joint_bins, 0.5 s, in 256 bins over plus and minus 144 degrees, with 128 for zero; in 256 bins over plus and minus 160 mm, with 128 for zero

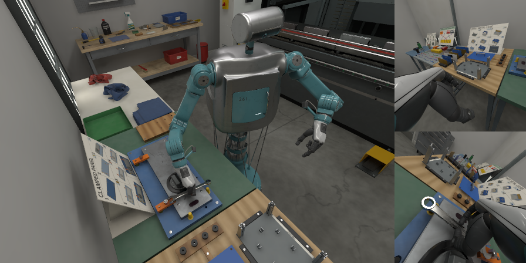R joints 3 29 17 110 40 -75 -14, 443 -396 35, 5 1 -100, 98 17 5, 5, tips 18 32 107, 19 58 108, 7 45 63. L joints 37 41 -31 126 53 -75 53, 441 114 173, -10 -49 -87, -98 19 1, 37, tips 15 -11 124, 15 -82 126, 6 -44 74. Torso joints 366. Base. Camera 962 -417 828, -75 11 -65, 20 98 -7

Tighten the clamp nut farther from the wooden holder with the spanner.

132 125 124 128 116 125 139 0 128 128 128 128 128 128 128 128 128 128 128 128 128 128 128 128 99 128 128 128 128 128 128 128 128 128 128 128 128 128
